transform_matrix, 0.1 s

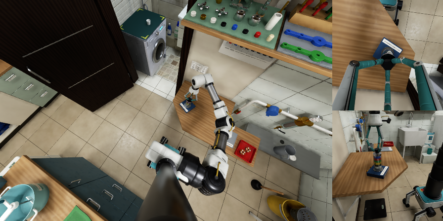R 587 64 965, 0 0 -100, 40 92 0, 25, tips 0 -19 198, 17 9 198, -16 10 198. Base. Camera 29 22 1963, 31 18 -93, 48 -88 0
matrix: -0.916 0.401 0.002 0.587 0.401 0.916 0.003 0.064 -0.001 0.004 -1.000 0.965; gripper: 0.025; thumb: 0.000 -0.019 0.198; index: 0.017 0.009 0.198; middle: -0.016 0.010 0.198
base: 0.000 0.000 0.000

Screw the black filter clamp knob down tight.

matrix: -0.919 0.394 0.001 0.587 0.394 0.919 0.004 0.064 0.000 0.004 -1.000 0.965; thumb: 0.000 -0.020 0.198; index: 0.018 0.009 0.198; middle: -0.017 0.010 0.198
